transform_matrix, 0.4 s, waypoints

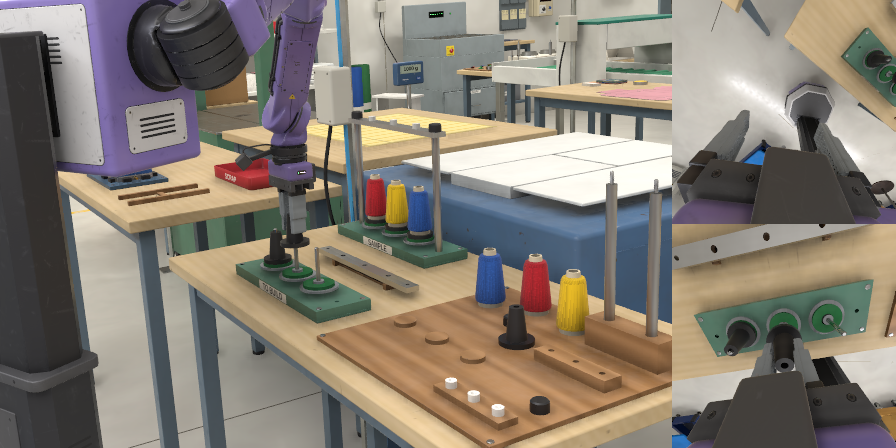R 459 -55 124, -1 0 -100, -42 -91 1, 28. L 361 330 363, 0 0 -100, 0 -100 0, 94. Base. Camera -784 -1088 534, 77 58 -25, 59 -81 -6
right matrix: 0.906 -0.422 -0.010 0.459 -0.422 -0.906 -0.002 -0.055 -0.008 0.006 -1.000 0.124; gripper: 0.028
left matrix: 1.000 0.000 0.001 0.361 0.000 -1.000 0.000 0.330 0.001 0.000 -1.000 0.363; gripper: 0.094
base: 0.000 0.000 0.000

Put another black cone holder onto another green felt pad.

right matrix: 0.907 -0.422 -0.009 0.459 -0.422 -0.907 -0.003 -0.056 -0.007 0.006 -1.000 0.087; gripper: 0.000
left matrix: 1.000 0.000 0.001 0.360 0.000 -1.000 0.000 0.330 0.001 0.000 -1.000 0.364
